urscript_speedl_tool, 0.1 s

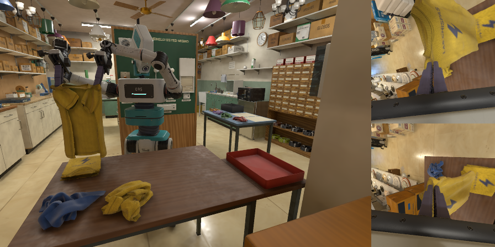R -612 33 902, 22 79 -58, -17 61 77, 5. L -444 32 938, -1 78 -63, -16 62 77, 4. Base. Camera 1306, 0 24 97, 100 0 0

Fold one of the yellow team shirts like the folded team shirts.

speedl(in_tool([-0.001, 0.002, 0.002, 0.00, 0.00, 0.00]), a=5) # right
rq_move(255) # right
speedl(in_tool([0.000, -0.004, -0.001, 0.00, 0.00, 0.00]), a=5) # left
rq_move(255) # left
set_base([0.000, 0.000, 0.00])
